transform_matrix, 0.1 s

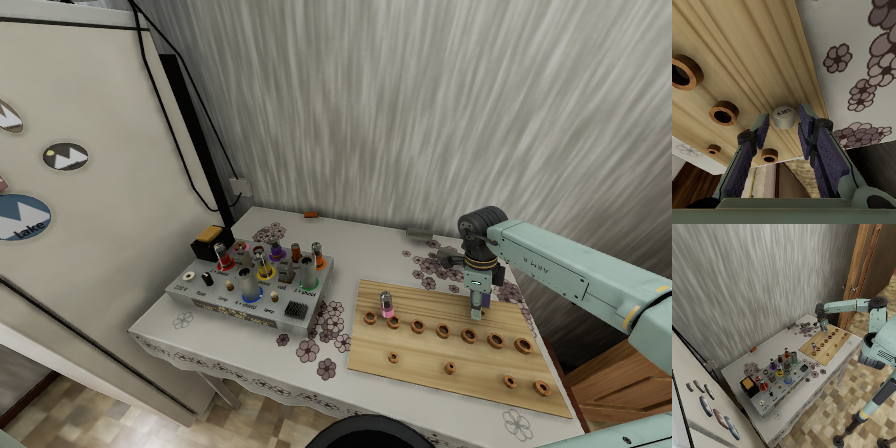R 671 -205 39, -8 -30 -95, 96 -28 0, 38. Base. Head 20 38. Camera 237 30 566, 74 27 -62, 34 -94 0
matrix: 0.271 0.959 -0.085 0.671 0.912 -0.283 -0.296 -0.205 -0.307 0.003 -0.952 0.039; gripper: 0.038
base: 0.000 0.000 0.000
head: 0.350 0.663

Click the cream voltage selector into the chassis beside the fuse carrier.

matrix: 0.270 0.959 -0.084 0.671 0.912 -0.283 -0.296 -0.205 -0.308 0.004 -0.952 0.034
